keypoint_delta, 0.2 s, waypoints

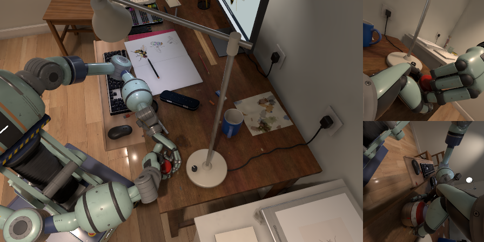R -66 887 385, 49 82 29, -51 0 86, 45, tips 15 6 125, 15 88 126, 6 44 74, -10 40 66. L -61 917 391, -14 53 -84, -99 0 16, 56, tips 15 -12 124, 24 -82 125, 6 -82 125, -10 -43 56. Camera 1691, 1 83 55, 100 -1 0

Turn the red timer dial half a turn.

R500500500489500518511500481t500512500i500489500m500500500r500500500 L499501500516500497489500503t499478496i499511499m499513497r500501500
